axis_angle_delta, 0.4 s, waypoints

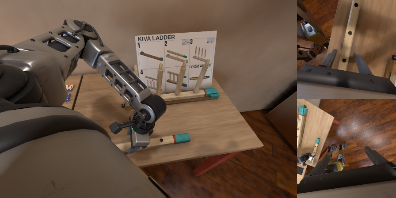R 358 -298 526, 0 0 -100, 0 -100 0, 110. L 197 219 68, -28 25 -93, 65 76 0, 60. Base. Head 40 50. Camera 99 49 534, 49 41 -77, 64 -77 0

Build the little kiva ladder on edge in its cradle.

right position: 0.0 0.0 0.0
left position: 0.1 -0.1 -4.6; rotation: -0.86 -0.47 -0.19 0.2
base: 0.0 0.0 0.0
head: -0.1 0.0
